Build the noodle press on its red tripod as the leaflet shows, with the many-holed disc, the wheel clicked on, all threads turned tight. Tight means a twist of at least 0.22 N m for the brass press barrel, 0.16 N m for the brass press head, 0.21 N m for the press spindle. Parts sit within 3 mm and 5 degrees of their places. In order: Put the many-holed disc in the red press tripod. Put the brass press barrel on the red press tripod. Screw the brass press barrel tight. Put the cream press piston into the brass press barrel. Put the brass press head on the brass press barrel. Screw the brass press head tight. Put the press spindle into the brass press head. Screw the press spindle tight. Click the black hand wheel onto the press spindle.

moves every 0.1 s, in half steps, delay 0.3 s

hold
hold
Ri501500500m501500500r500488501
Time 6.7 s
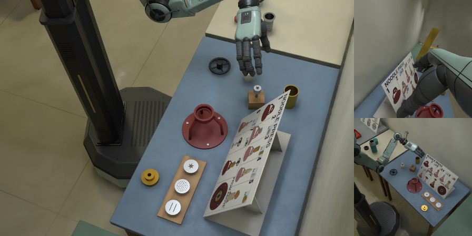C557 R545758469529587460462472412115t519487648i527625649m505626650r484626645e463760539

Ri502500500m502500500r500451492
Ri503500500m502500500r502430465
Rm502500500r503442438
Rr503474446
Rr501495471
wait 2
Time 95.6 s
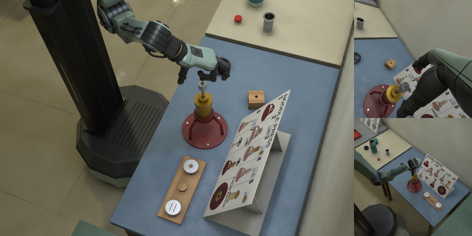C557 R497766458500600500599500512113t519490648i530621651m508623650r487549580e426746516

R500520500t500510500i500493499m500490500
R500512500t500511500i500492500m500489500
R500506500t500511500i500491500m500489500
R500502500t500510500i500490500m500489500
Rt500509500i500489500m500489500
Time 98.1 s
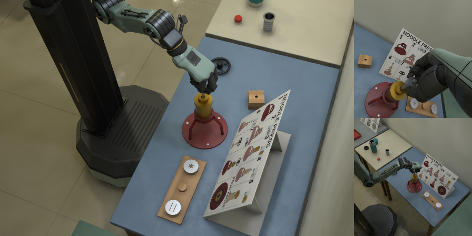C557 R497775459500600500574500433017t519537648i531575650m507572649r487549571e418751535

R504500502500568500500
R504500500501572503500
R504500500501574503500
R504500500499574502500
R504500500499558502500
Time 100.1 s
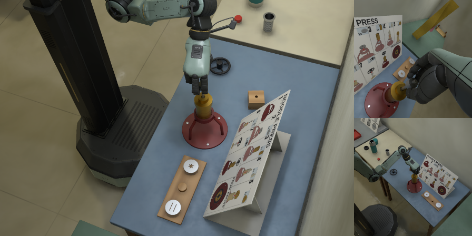C557 R498775459499600501489501401029t517531648i531580650m507579650r487550569e429749532

R500500500501432498500r500499505
R500500500501434498500m500499500
R498500499498434499500r500500502
R498500499499434497500
R498500499501434498500
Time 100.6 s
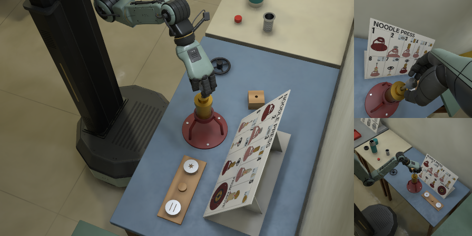C557 R497775459499600501554501416039t519527648i531585650m508585649r487548579e419751535

R499500497500432500500
R499500497500432500500
R499500497503448499500
R498500499503476499500
hold
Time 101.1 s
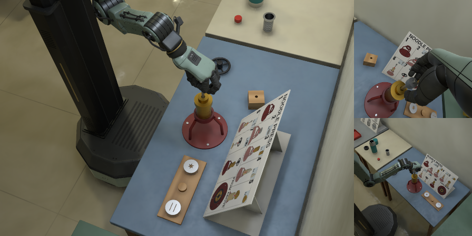C557 R497775459500600499594500466039t519527648i531585650m508585650r487549580e420750529

hold
R502500501500500500500
hold
R500500500t501502501i500496500m500497501
Rt501506501i500492500m500494501
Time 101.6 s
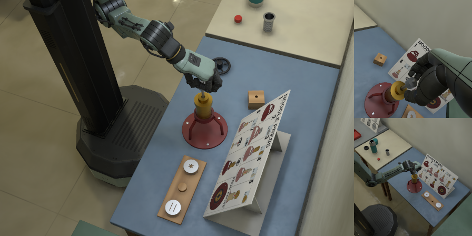C557 R497775459500600500597500477039t519527648i531585650m508585650r487549580e421750526

Rt501509500i500490500m500491500
Rt500511500i500489500m500489500
Rt500511500i500497500m500494500
Rt500500499i500497499m500499499
Rt501512496i498491497m500494497r500500498
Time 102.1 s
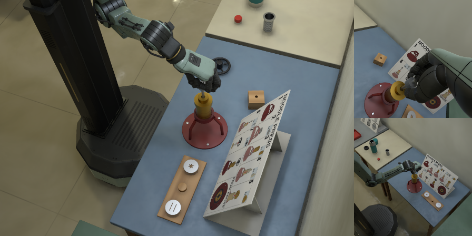C557 R497775459500600500597500477022t520535649i531576651m508576650r487549580e421750526

Rt503525491i497485495m499487494r500500496
Rt504534486i497480493m499483492
Rr500500496
Rt504534486i497480493m500484493r500500497
Rr500500497
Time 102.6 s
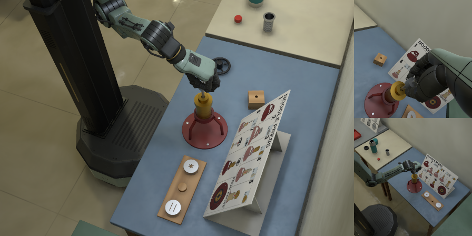C557 R497775459500600500597500477018t519537648i531575650m507573650r487549576e421750526

R500500500500516500500r500501497
R502500501500544500500
R502500501499562502500r500501497
R500500500499568502500
R500500500500568500500t508534486r500501497
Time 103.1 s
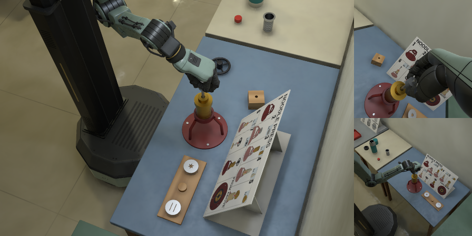C557 R497775459501600500592500461017t518537648i532574650m508574650r487550571e420750530

R500500500500566500500
R500500500500566500500
R500500500499568502500t511534486m498482492r499501499
R500500500499568502500
R498500499500566500500t514534487
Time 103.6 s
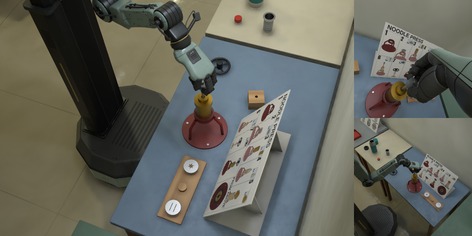C557 R497775459501600500551500414017t514537648i532572650m509575650r487551568e419751536

R498498499502550501500
R499498497501534503500t517533487
R498498499501530503500
R498498499502528501500t519534487
R498498499502528501500
